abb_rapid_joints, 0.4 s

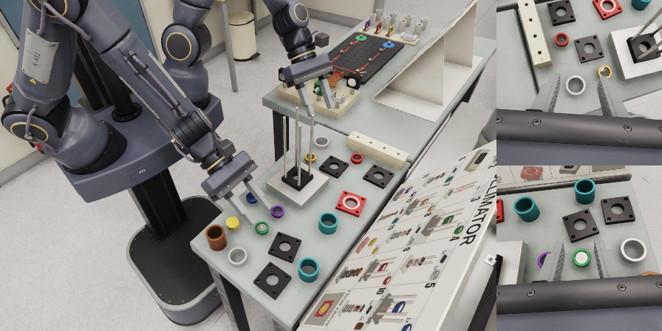R joints -48 54 -16 115 53 -34 151, 508 28 64, 76 7 -64, 9 -100 0, 38. L joints 34 8 2 128 58 15 74, 417 334 117, 60 -17 -78, -25 -97 1, 48. Torso joints 585. Base. Camera 834 -220 630, -56 41 -72, 67 74 -9
T_ROB_R: MoveAbsJ [-47.8,54.0,-15.5,114.9,53.5,-34.1,151.2], vmax, fine, tool0;
T_ROB_R: g_MoveTo 37.6;
T_ROB_L: MoveAbsJ [34.2,7.6,2.2,128.4,58.1,15.3,73.7], vmax, fine, tool0;
T_ROB_L: g_MoveTo 48.0;
Set_torso [584.6];
Set_base [0.0,0.0,0.0];

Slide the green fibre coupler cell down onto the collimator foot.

T_ROB_R: MoveAbsJ [-43.9,58.9,-12.6,114.0,48.4,-38.1,155.7], vmax, fine, tool0;
T_ROB_L: MoveAbsJ [34.2,7.6,2.2,128.4,58.2,15.3,73.6], vmax, fine, tool0;
Set_base [-0.1,0.1,0.0];
